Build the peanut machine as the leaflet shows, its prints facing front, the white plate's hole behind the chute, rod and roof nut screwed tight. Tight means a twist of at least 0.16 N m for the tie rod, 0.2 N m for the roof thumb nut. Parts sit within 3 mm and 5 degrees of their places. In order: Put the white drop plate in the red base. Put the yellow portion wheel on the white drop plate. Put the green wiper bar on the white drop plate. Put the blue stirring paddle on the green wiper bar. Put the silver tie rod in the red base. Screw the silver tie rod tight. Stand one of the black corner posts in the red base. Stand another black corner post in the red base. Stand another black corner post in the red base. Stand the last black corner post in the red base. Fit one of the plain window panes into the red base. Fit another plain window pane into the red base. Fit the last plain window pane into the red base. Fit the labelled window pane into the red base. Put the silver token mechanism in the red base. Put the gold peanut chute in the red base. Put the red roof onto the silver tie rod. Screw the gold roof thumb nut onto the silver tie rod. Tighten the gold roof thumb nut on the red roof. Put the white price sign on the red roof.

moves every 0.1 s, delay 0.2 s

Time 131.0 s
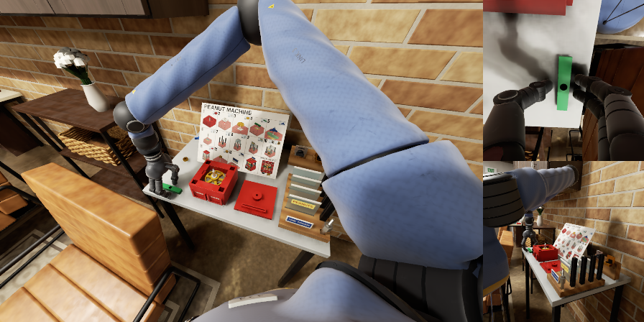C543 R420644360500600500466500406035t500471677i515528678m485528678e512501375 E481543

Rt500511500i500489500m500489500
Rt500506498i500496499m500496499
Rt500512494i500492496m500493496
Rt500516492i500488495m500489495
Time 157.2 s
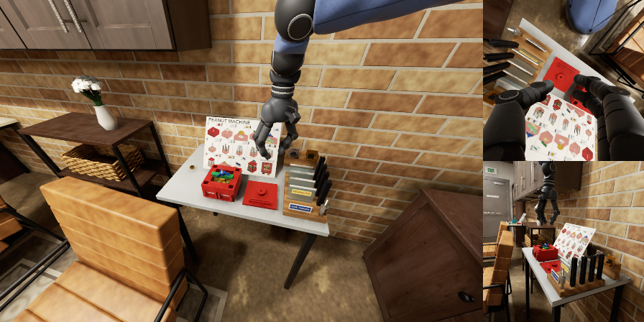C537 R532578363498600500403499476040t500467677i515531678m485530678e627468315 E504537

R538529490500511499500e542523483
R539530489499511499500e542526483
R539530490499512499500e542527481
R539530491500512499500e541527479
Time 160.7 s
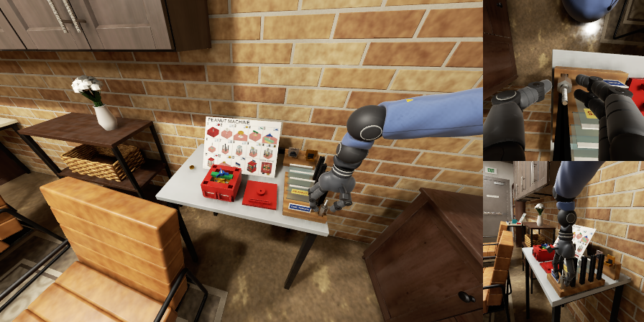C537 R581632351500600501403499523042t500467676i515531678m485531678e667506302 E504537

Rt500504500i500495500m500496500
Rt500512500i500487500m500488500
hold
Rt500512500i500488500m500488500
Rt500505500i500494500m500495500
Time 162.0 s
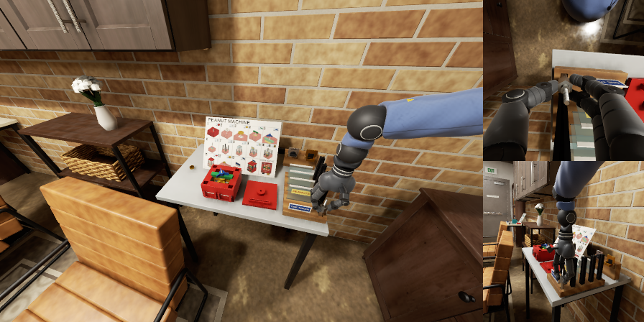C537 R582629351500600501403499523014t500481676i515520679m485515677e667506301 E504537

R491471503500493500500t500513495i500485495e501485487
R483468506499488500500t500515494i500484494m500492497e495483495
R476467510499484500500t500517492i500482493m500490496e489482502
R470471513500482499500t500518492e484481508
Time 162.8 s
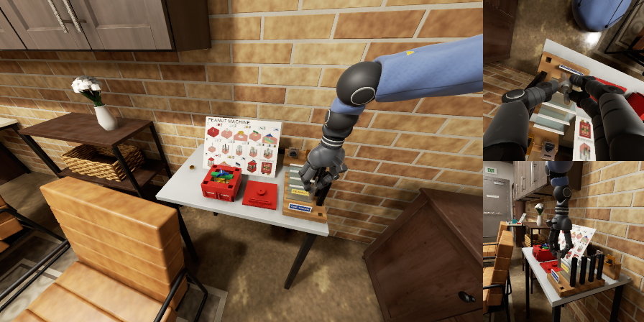C537 R561605359500600501402500481013t500481676i515520679m485515677e652487308 E504537

R454491521500481501500e470490523
R452493521500481501500e469491523
R451494521500482501500e467493523
R451496522500482500500e465494522
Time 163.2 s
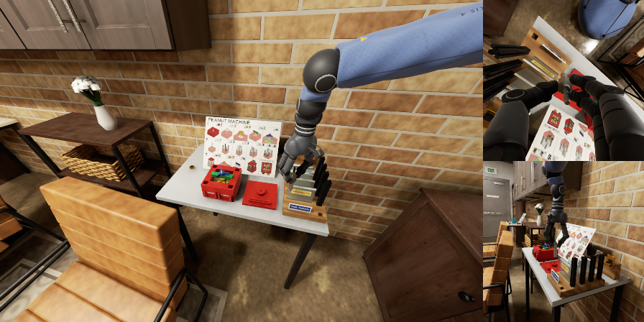C537 R543601366500600500410500457013t500481676i515520679m485515677e633481320 E504537

R451497522500481500500e464495521
R450496522501481501500e464496519
R450496522501482501500e464496517
R450496522500482501500e462496516
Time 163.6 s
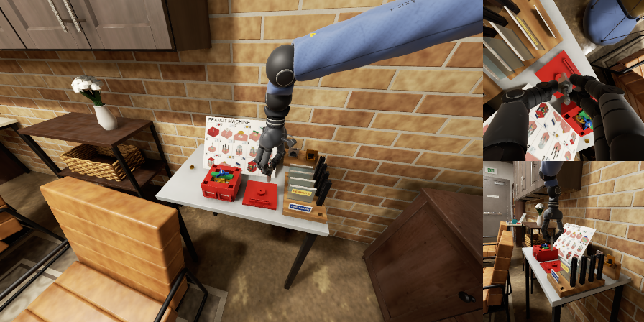C537 R522599375500600500426500433013t500481676i515520679m485515677e613477332 E504537

R450496523500481500500e461497515
R450496522501481500500e461497513
R451496522501482501500e461497510
R452495521501482501500e462496507
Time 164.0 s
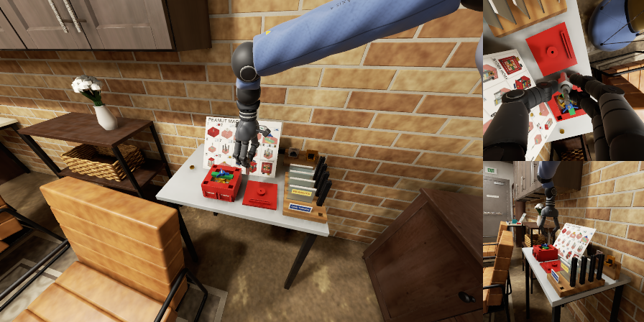C537 R500597385500600499448500414013t500481676i515520679m485515677e590475340 E504537

R454496521501483500500e462498506
R459498518500485500500e468499505
R467501515500488501500e477501504
R482508509501493501500
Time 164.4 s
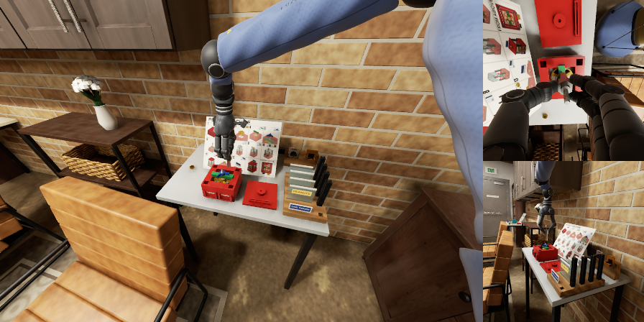C537 R480596393500600499472499404013t500481676i515520679m485515677e569474343 E504537

R495514503
R500510501
hold
hold
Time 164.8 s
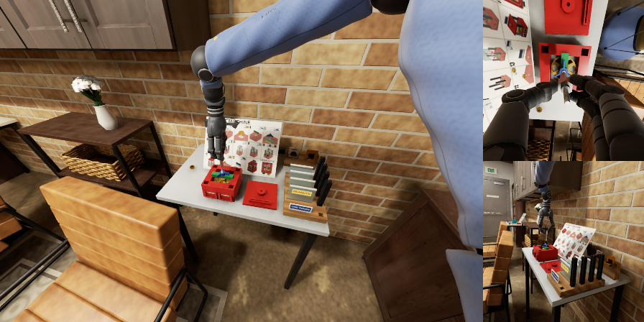C537 R476599395500600500478500402013t500481676i515520679m485515677e565476345 E504537

hold
hold
hold
hold
hold
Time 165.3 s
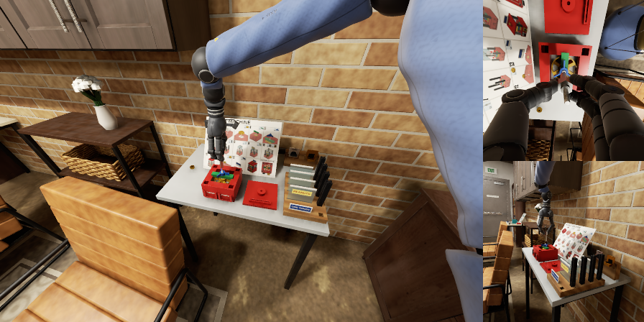C537 R476599395500600500478500402013t500481676i515520679m485515677e565476345 E504537

R498502501499501500500
R498504501498501500500
R499504501498501500500t500517493m500490497
R499503501498501500500
R499503501
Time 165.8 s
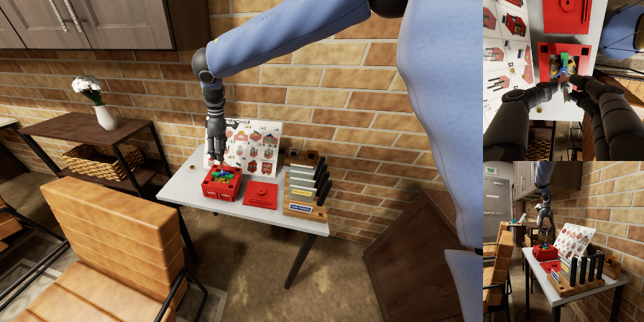C537 R476600395499600498477498403013t500481676i515520679m485515677e565478346 E504537

R498504501499500499500
hold
hold
hold
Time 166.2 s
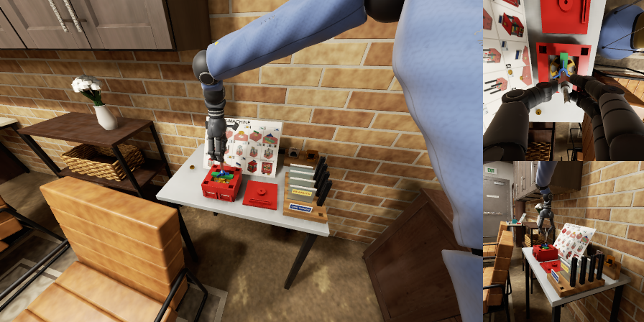C537 R475602396500600496476496403013t500481676i515520679m485515677e564479347 E504537

hold
hold
R500502501500500501500
R500503500500500502500
R499504500
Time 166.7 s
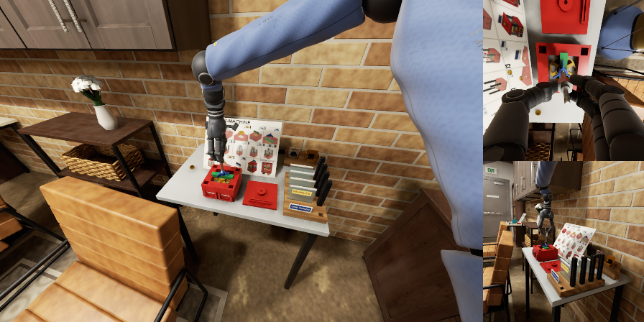C537 R475602396500600496476496403013t500481676i515520679m485515677e565479347 E504537

R499505500
R498505501
R499504500
R499503500
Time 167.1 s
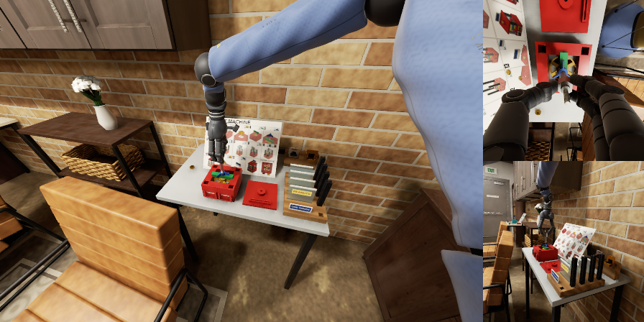C537 R476604396498600496476496403013t500481676i515520679m485515677e566480348 E504537

hold
Ri500480492m500490496
hold
hold
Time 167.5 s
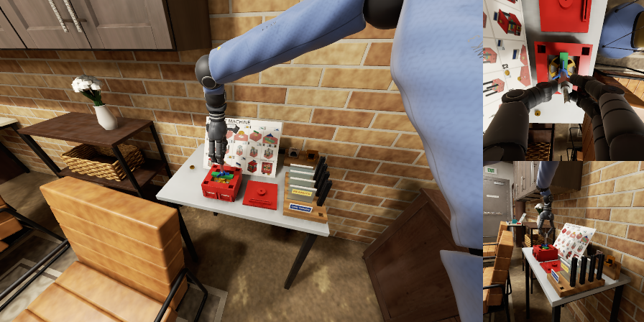C537 R476604395498600496476496403013t500481676i515520679m485515677e566481348 E504537

hold
R499500500
hold
R499500500
hold
hold
R499503500
R499506500
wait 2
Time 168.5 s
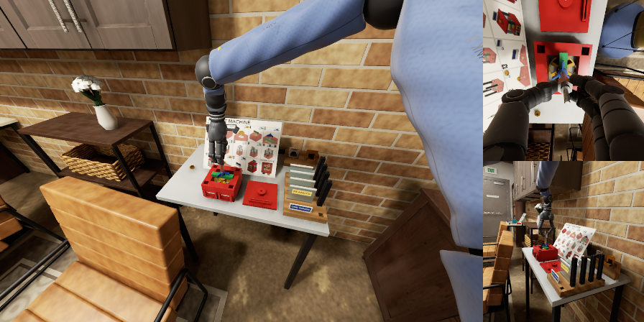C537 R476605395498600496476496403013t500481676i515519678m485514677e566481348 E504537

hold
R499502501499520500500
R500502501499541500500e521515507
R501502501500548500500
R500502500500549500500
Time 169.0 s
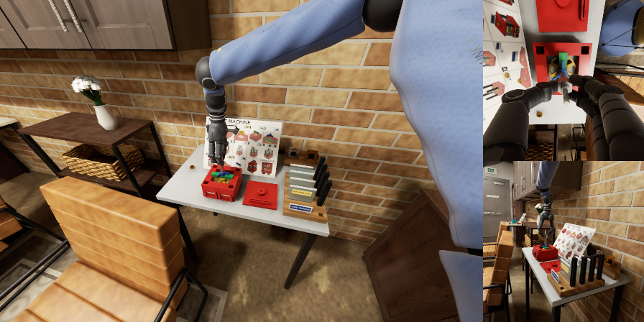C537 R476605396497600496457495410013t500481676i515519678m485514677e569484350 E504537

R500501500499549500500e521517506
R500501500499548500500
R500501500499548500500
R500501500499548500500e516515505
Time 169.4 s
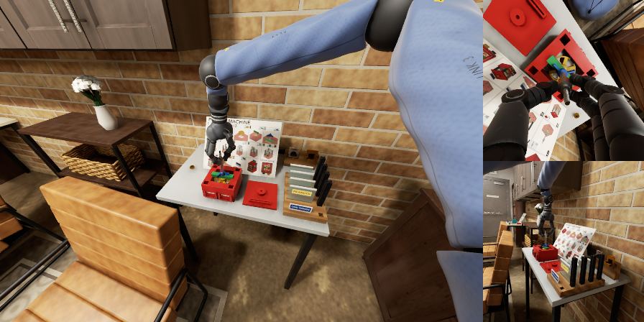C537 R476605395495600499407495463013t500481676i515519678m485514677e575492353 E504537

R500501500500548499500
R500501500500548499500
R500501500500548500500e512513504
R500501500500548500500
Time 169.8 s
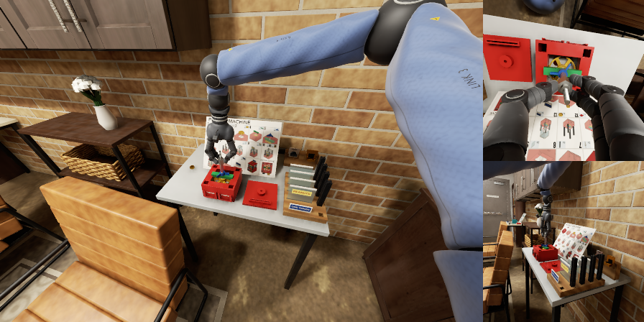C537 R477605395495600502406495535013t500481676i515519678m485514677e578498356 E504537

R500501499499548500500e508510503
R500501500499548500500
R500501500500541500500
R500501500500522500500
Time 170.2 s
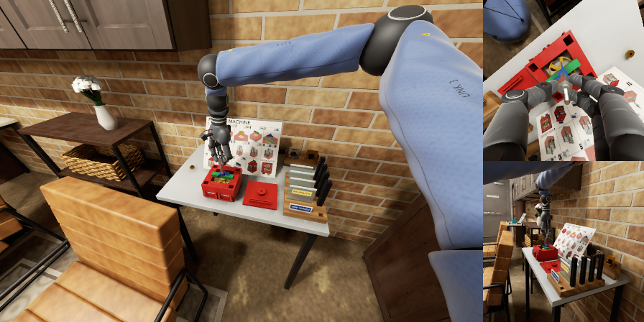C537 R477606394497600504454495589013t500481676i515519678m485514677e578503358 E504537

hold
hold
Rt500515494i500483493m500493497e506491495
R500501501500500499500t500506498i500493498m500497499
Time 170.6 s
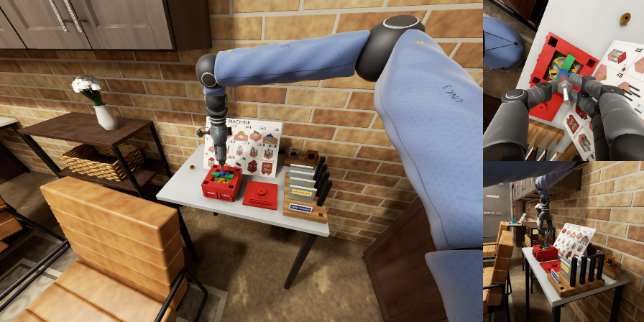C537 R477606394498600504481495598013t500481676i515519678m485514677e578505359 E504537

Rt500499500i500501500m500501500e506493496
R501501501500499500500t500498500i500502500m500502500
Rt500497500i500503500m500503500
R500501501500496500500t500497500i500503500m500504500
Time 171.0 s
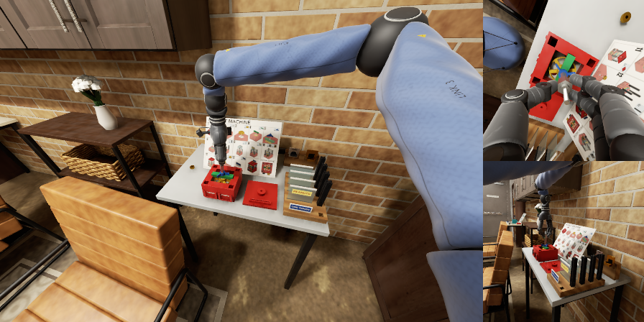C537 R477605394498600504481495598016t500479676i515521679m485515677e578502358 E504537

R499501501500480500500t500493500i500505499m500509500
R499501501500462500500t500495500i500505499m500509501e509490494
R499501501500453500500i500503499
R499499502500452500500t500499500
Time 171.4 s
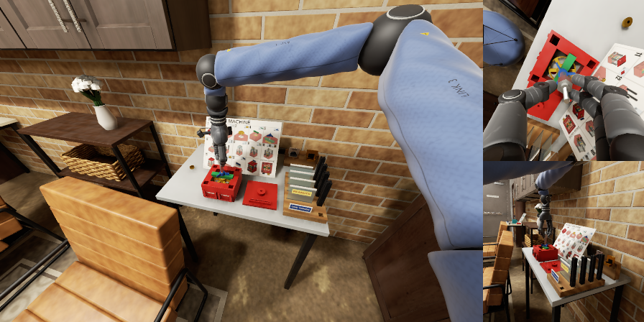C537 R477606394497600504453495588030t500473676i515527678m485523677e578500357 E504537

R499500502500452500500e508488493
R499500502500452500500i500499500m500501500
R498500502500453500500
R497500502500453501500e502486493
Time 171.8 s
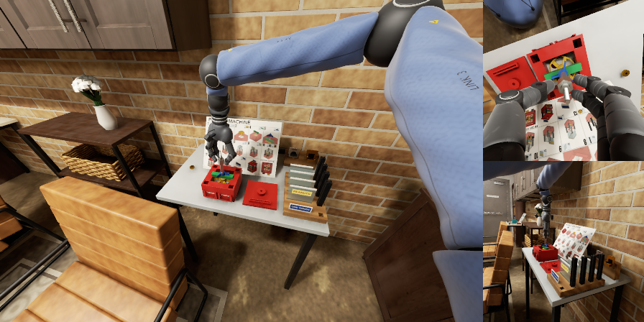C537 R477606395495600501409495541032t500472676i515528678m485526678e577495354 E504537

R498501501500452500500
R498500501501452500500
R497501501501453501500e497484491
R498500501500453500500
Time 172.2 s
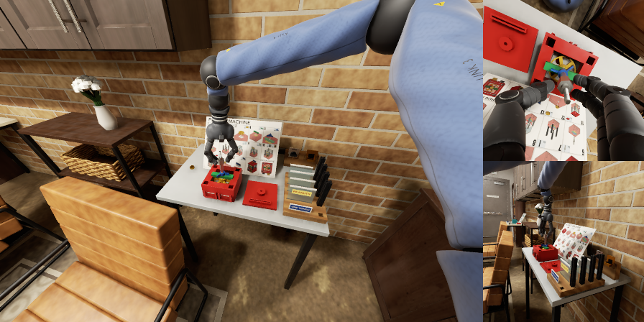C537 R476606396495600498405495470032t500472676i515527678m485527678e573489352 E504537

R498499500500452500500
R497500500500452500500e492481489
R498501500500451500500
R498500500501450500500
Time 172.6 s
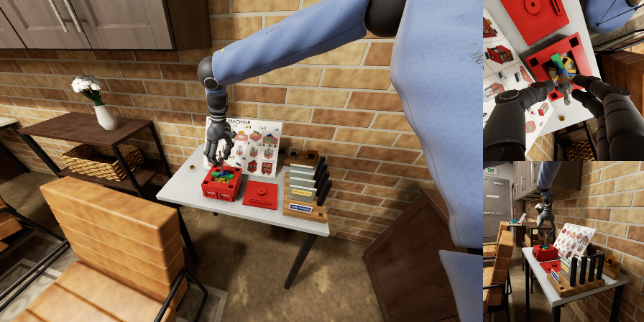C537 R476606395497600496449495414032t500472676i515527678m485527678e566481348 E504537

R498500499501450501500e489479486
R498500499500450500500
R498500499500449500500
R499501499500448500500e488479484
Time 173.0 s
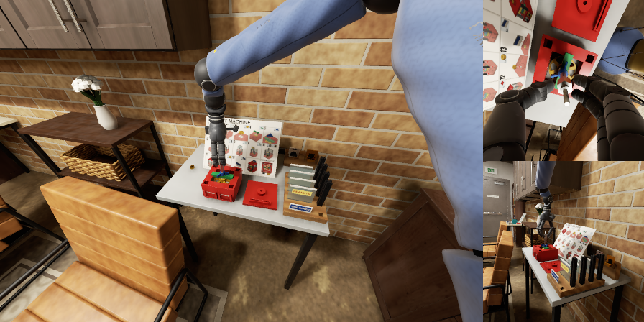C537 R475606395501600496532496405032t500472676i515527678m485527678e557472342 E504537

R500500499501448501500
R500500499501448501500e488479482
R500501499500448500500
R500500499500448500500
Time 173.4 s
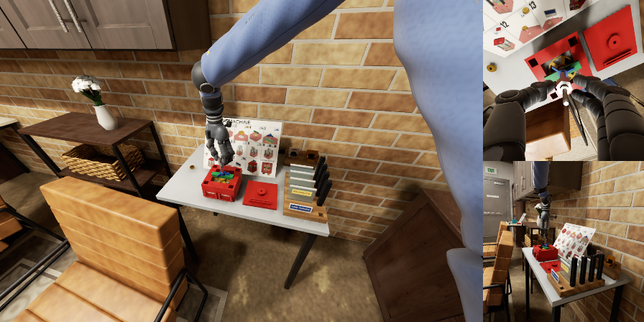C537 R475606394503600498586497449032t500472676i515527678m485527678e549464335 E504537

R500500499500447500500
R501501500500447500500e489482481
R501501501500448501500
R501500501500462501500
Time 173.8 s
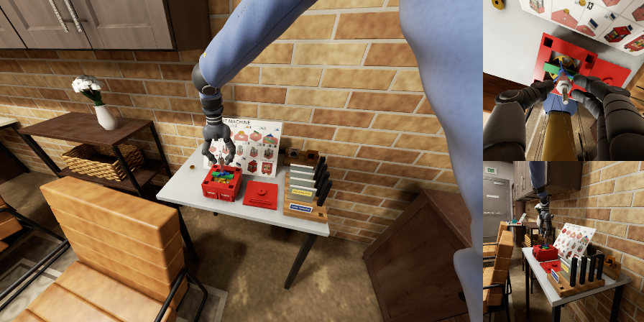C537 R476606394504600501596496527032t500472676i515527678m485527678e540456328 E504537

R500501500500483500500
R499501501
hold
hold
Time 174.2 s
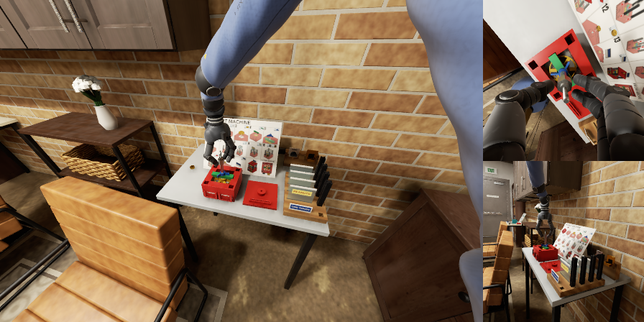C537 R476606394503600503575496566032t500472676i515527678m485527678e538454325 E504537

hold
hold
R499501502
hold
hold
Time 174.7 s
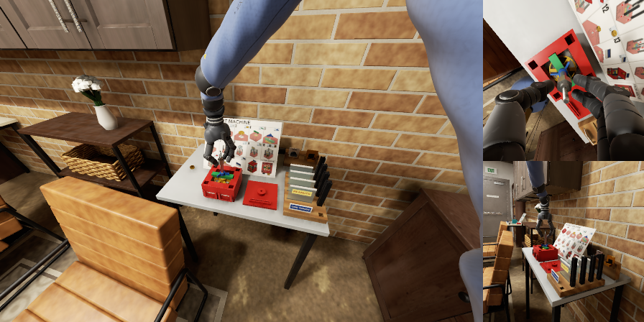C537 R476606394502600503575496566032t500472676i515527678m485527678e538454325 E504537

hold
Rt500509500i500492500m500491500
Rt500512500i500489500m500488500e511501503
Rt500507500i500493500m500493500
Rt500503498i500498499m500499499
Rt500510495i500493497m500496497
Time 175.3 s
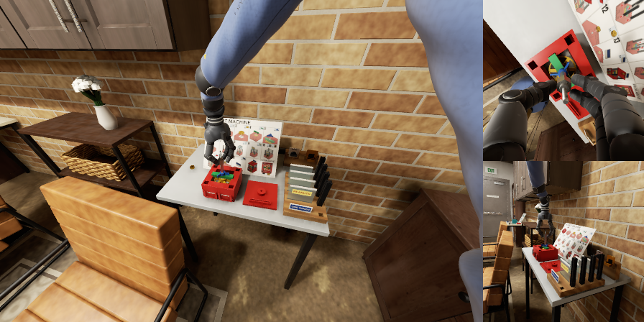C537 R476606394502600503575496566019t500478677i515521678m485518678e539455326 E504537

R499502501500504500500t500518491i500487494m500490495
R498501501500522500500t500517493
R498500502500541500500t500517493i500485495m500492498
R498500503500550500500m500495499
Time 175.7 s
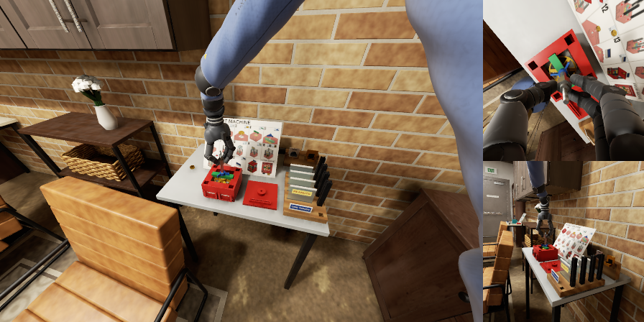C537 R476606394502600503580496560014t500480675i515521677m485513675e541456327 E504537

R498500503499552500500e522514516
R498500503499552500500t500517493
R499500503500552499500
R499500503500552499500
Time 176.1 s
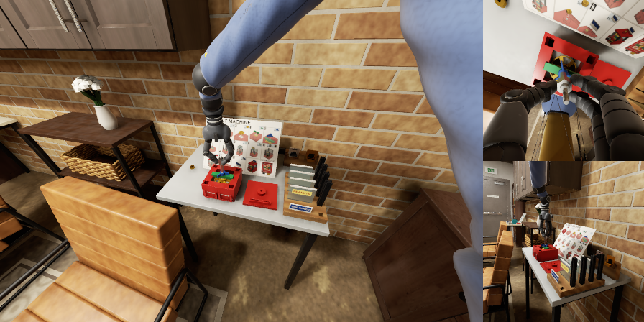C537 R475606394503600500599497490013t500480676i515521678m485512675e548463335 E504537

R499500504500552500500e525518515
R500501504499552500500e526517514
R501500503499552500500
R501501503500551499500
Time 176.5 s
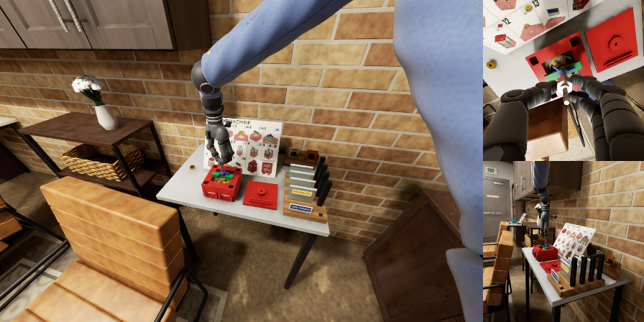C537 R475606395502600497562497422013t500480676i515521678m485512675e556471342 E504537

R501501503500551499500
R501500502499551500500e527519510
R502500502499550500500
R502501501500549499500
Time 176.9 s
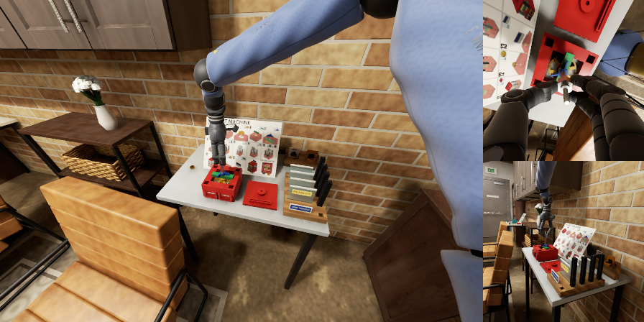C537 R475606396498600496479495402013t500481676i515521678m485512675e565480348 E504537

R502500501500549499500i500484494m500494498e524516507
R501500500500548500500
R501501499500547500500
R501500499499547500500e519514505
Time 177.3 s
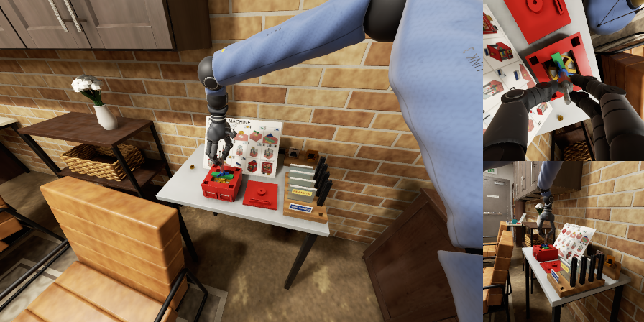C537 R476606396495600498418495443013t500481675i515521678m485512676e573488352 E504537

R500501499499547499500
R500500499500547499500
R500500499500547500500e514513503
R500500499500546500500
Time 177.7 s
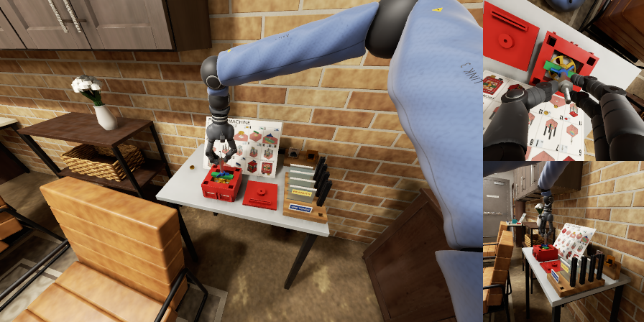C537 R477606396495600500400495503013t500481675i515521678m485512676e577495355 E504537

R499500499499546499500
R499500499499547500500e507511504
R498500499500547500500
R498500499500546499500e505508503
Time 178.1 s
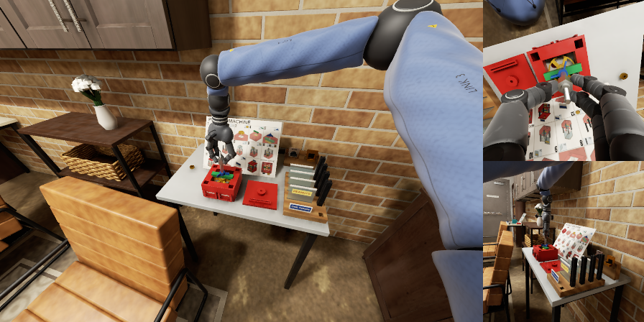C537 R477606395496600503433495574013t500481675i515521678m485512675e579500357 E504537

R498500500500531499500
R498500501500512500500
R499500501
Rt500515494i500483494m500494497
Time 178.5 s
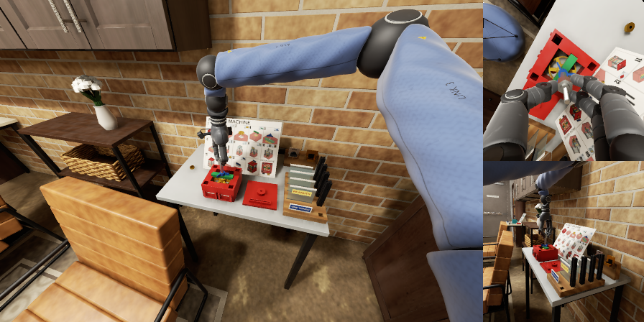C537 R477606394498600504472495596013t500481676i515521678m485512675e578503358 E504537

Rt500513495i500485495m500495498
Rt500506498i500494498m500498499e505495497
Rt500499500i500501500m500501500e504490495
Rt500498500i500502500m500502500
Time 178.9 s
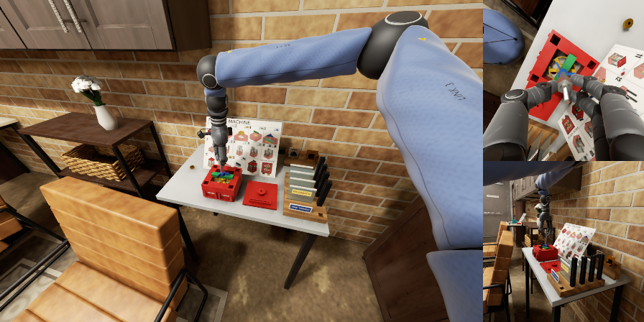C537 R477606395498600504473495596014t500480676i515521678m485512675e578503358 E504537

Rt500498499i500503500m500503500
Rt500497500i500504500m500505501
R499501500500498500500t500494500i500505500m500511501
R499501501500483500500i500502500m500511502
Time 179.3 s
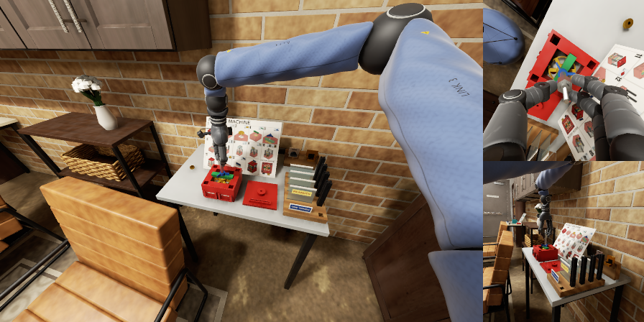C537 R477606395498600504473495596020t500477676i515524678m485515676e578501357 E504537

R499500501500464500500i500501500e508491494
R499500502500455500500m500505501
R499500502500453500500t500499501e507487493
R498500502500452500500
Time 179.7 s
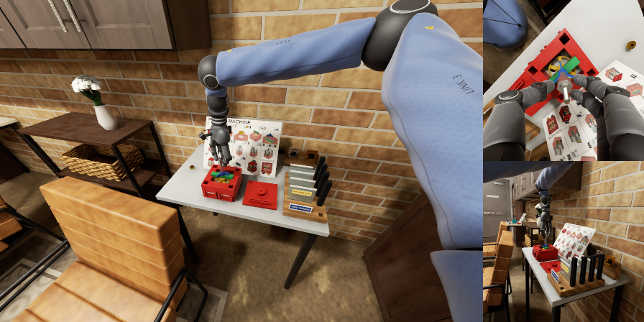C537 R477606395496600503427495568032t500472676i515527678m485526677e578498356 E504537

R498500502500452500500
R498500501500452500500e503486492
R499501501500453500500
R498500501500453500500e499484492
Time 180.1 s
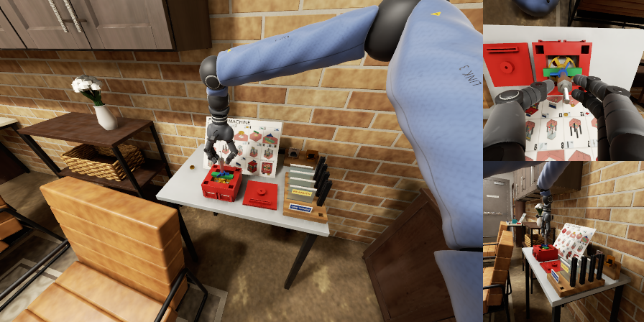C537 R477606396495600500400495501033t500471677i515527678m485527677e575492353 E504537

R497500501500452501500
R497500501501452501500e495483491
R498500501501452500500
R498500500500451500500
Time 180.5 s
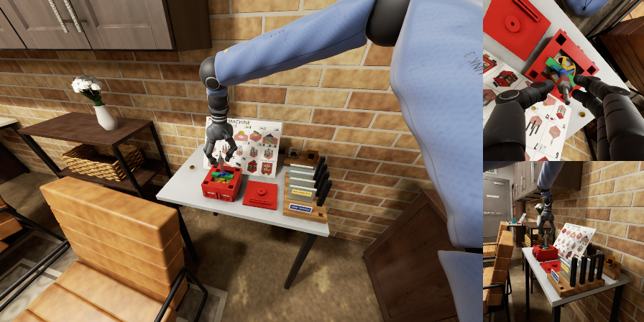C537 R476606396496600497425495434033t500471677i515527678m485527677e571485350 E504537

R497500500500450500500e489480489
R498500500500450500500
R498500499500450500500e487479486
R498501500501451500500
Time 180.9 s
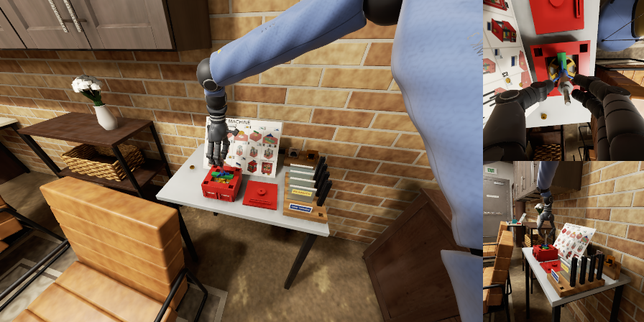C537 R475606395499600495482495402033t500471677i515527678m485527677e563477346 E504537

R498500499501450500500
R499500499500449500500e487478484
R499500499500448501500
R499501499500448501500
